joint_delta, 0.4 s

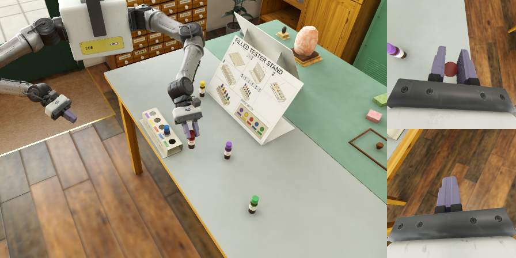R joints 67 67 -79 129 46 -31 -145, 492 -190 64, 63 61 -48, 70 -71 0, 0. L joints 100 26 -106 59 -115 43 50, 817 229 158, 80 0 -60, 0 -100 0, 22. Torso joints 237. Base. Camera 1552 -25 986, -66 23 -72, 32 95 1

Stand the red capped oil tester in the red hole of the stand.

R501500500500501500499500 L576552474719415625702478 B500500500
